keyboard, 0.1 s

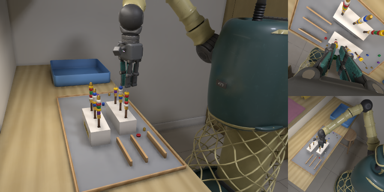R -40 284 830, 0 100 -1, -64 0 77, 13. Camera 499, 2 38 93, 100 -6 0

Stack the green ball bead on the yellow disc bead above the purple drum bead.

> a13 w19 e4 x13
